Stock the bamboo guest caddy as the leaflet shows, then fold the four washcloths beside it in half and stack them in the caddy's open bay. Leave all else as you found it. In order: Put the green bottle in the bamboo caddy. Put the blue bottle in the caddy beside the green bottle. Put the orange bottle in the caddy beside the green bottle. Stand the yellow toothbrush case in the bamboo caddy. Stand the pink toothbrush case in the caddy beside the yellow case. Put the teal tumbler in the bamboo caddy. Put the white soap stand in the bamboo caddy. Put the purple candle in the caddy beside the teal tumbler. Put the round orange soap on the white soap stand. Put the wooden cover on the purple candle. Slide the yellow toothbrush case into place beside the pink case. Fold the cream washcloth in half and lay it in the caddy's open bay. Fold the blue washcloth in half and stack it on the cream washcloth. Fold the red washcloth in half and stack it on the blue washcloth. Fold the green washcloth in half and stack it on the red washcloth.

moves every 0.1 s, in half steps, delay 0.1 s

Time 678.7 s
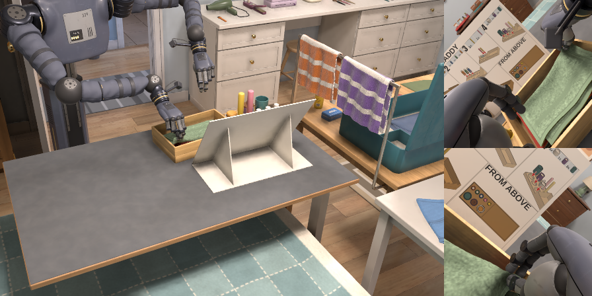C532 R467727634514597479561474425000t516541623i524555625m506558625r490543556l478542551e374678624 L486702693508599488473513595040t515481625i523425625m506425625r490460566l479461560e465639799

R499494496498500498500
hold
R500498498
hold
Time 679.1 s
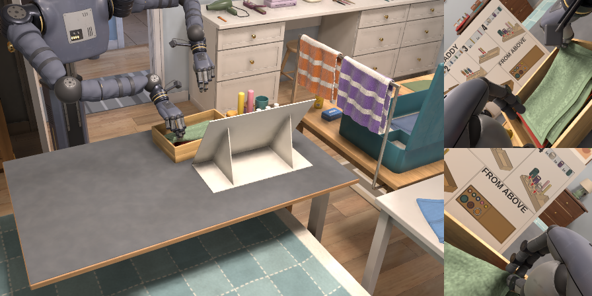C532 R467726633515596477561473426000t516541623i524555625m506558625r490543556l478542551e374677623 L486702693508599488473513595040t515481625i523425625m506425625r490460566l479461560e465639798

R500500500
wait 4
R500502500
R500504500498500498500
R500510498495500497500
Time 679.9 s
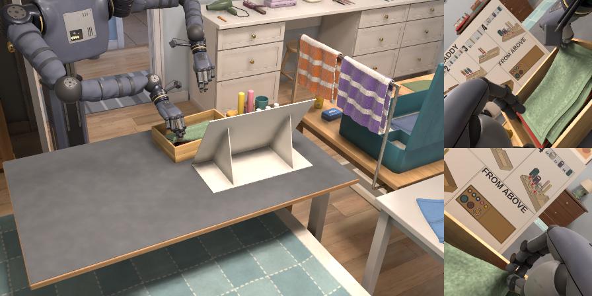C532 R467726633515596477561473426000t516541623i524555625m506558625r490543556l478542551e374677623 L486703693508599488473513595040t515481625i523425625m506425625r490460566l479461560e465639798

R500512498493500497500
R500514500493500495500
R502514500495500495500
R500514500495500495500
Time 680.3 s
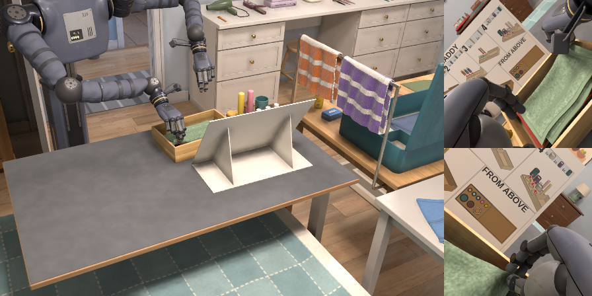C532 R467728633518595473560468427000t516541623i524555625m506558625r490543556l478542551e373679624 L486702693508599488473513595040t515481625i523425625m506425625r490460566l479461560e465639798

R500512500493500495500
R500510500
R500506500498500498500
hold
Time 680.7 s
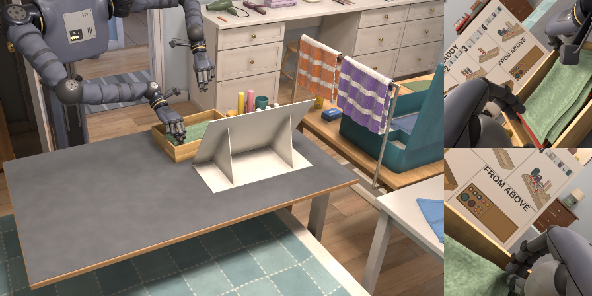C532 R468731633521593470559463428000t516541623i524555625m506558625r490543556l478542551e373680626 L486702693508599488473513595040t515481625i523425625m506425625r490460566l479461560e465639798

hold
R498500500
hold
R500500500t503526488
Rt502518492i498492497m499490495r500500502l500499501
Rt500503498i499501499m500498498r500499503l500499503
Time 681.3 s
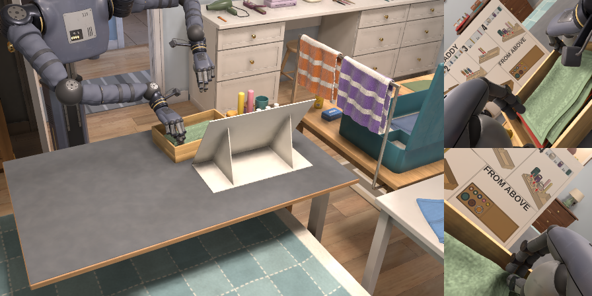C532 R468731633521593469559463428000t516541623i524555625m506558625r490543556l478542551e373680626 L486702693508599488473513595040t515481625i523425625m506425625r490460566l479461560e465639798

Rt499492501i500506501m500504500r500498508l501497506
Rt499490502i500507501m500505500r500499505l501498507
Rt499489502i500506501m500505501
Rt500495501i500503500m500502500r500500502
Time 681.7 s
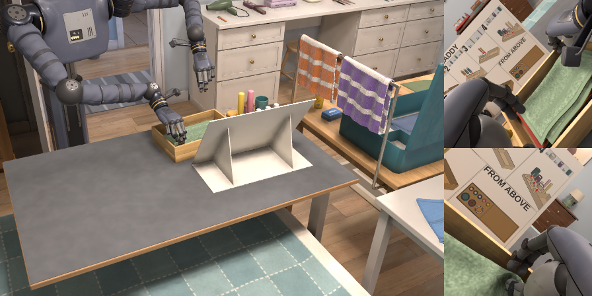C532 R468731633521593469559463428013t515534624i524561625m506562625r490541563l479539558e373680626 L486703693508599488473513595040t515481625i523425625m506425625r490460566l479461560e465639798

Rl500500501
Ri500499500r500500502l500500501
Rt500501500r500500502
hold
Rr500499501
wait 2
R498488500500500502500 L498500502
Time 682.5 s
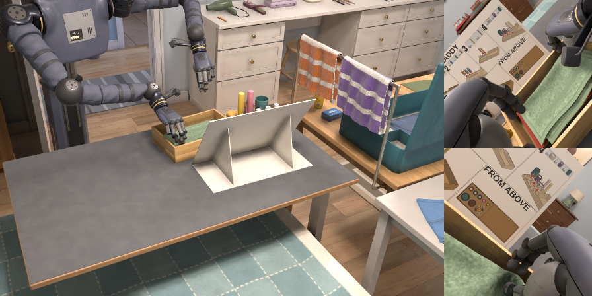C532 R468731633521593469559463428016t515531625i524562625m506563625r490540566l479539560e373680626 L486703693508599488473513595040t515481625i523425625m506425625r490460566l479461560e465639798

R496474503502500502500 L496498503
R492462503503498504500 L496496503
R489460506503498506500e499482480 L497496505
R492472503502498502500e502484486 L496496503
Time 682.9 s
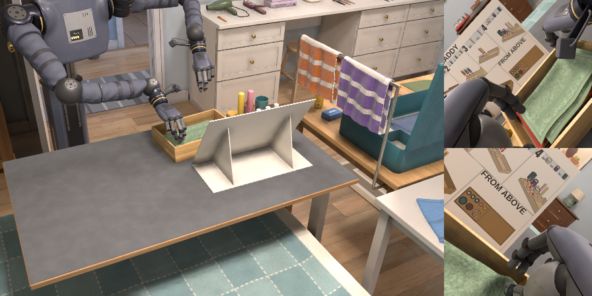C532 R467726634520593470560465429016t515531625i524562625m506563625r490540566l479539560e373679624 L486702693508599488473513595040t515481625i523425625m506425625r490460566l479461560e465639799

Re499494494 L498498500
hold
hold
hold
R483482507503498504500t500496500i500504500m500504500 L496498503t500504500i500496500m500496500
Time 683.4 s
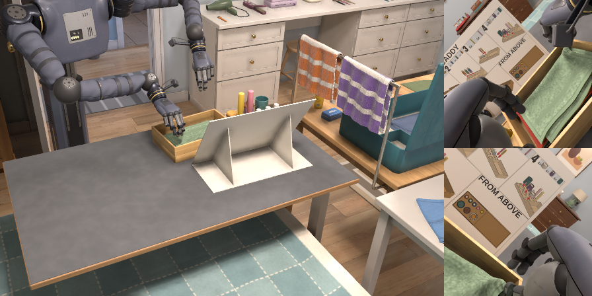C532 R466723634519594471561466429016t515531625i524562625m506563625r490540566l479539560e373677622 L486702694508599488473513595040t515481625i523425625m506425625r490460566l479461560e464639799

R466464514505496505500t500488500i500513500m500512500 L495494505t500513500i500488500m500488500
R456458518505494505500t500480500i500518500m500519500 L493492507t500519500i500481500m500481500
R454462518505494505500t500475500i500523500m500524500 L493494505t500516500
R454462518505494507500t500478500i500521500m500521500 L495494505
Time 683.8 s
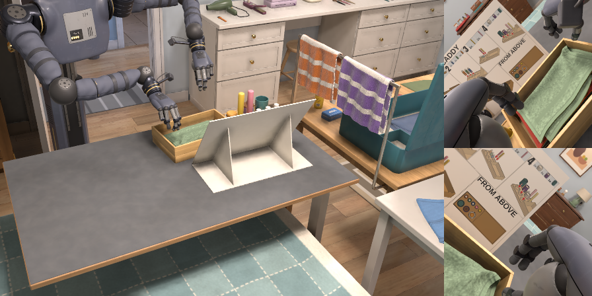C532 R460717637517595474564470430037t515521625i524573626m506573625r490540566l479539560e370676618 L485701695508599488473513595062t515491625i523414626m506415626r490460566l479461560e464638800

R454464518505494507500e486488476 L495496507
R455468520505494505500e486488478 L495496507
R453472522505494505500 L493494505
R451474523505494507500 L493494505
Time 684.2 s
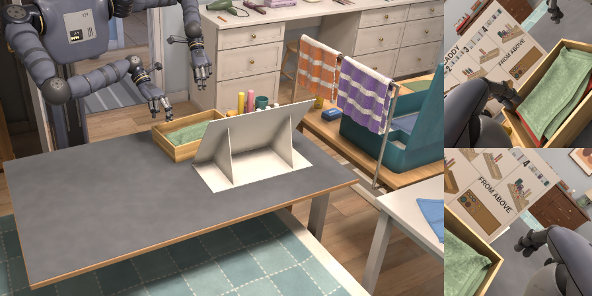C532 R449709641514597479569475432079t515499625i524594626m506594625r490540566l479539560e366674613 L484700696508599488473513595080t515501625i523406625m506406625r490460566l479461560e463637802

R450480525505494507500 L493494507
R450482527505494505500 L495494507
R448482527505492505500e486498490 L495496507
R448482527505492505500e488496490 L493496505
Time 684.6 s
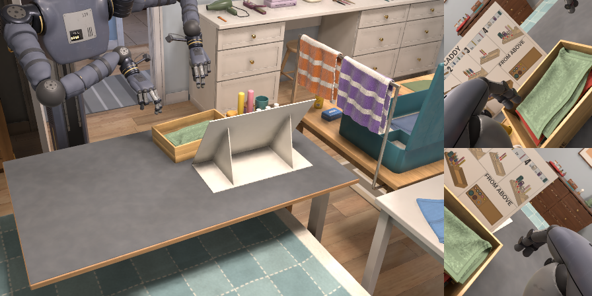C532 R438704647512598483573480434080t515499625i524594626m506594625r490540566l479539560e362674611 L482699697508599488473513595080t515501625i523406625m506406625r490460566l479461560e461636803

R450482527503494506500 L493496505
R453484524503494506500 L495496507
R461488521503496504500 L497496507
R470492515503496504500 L496498503
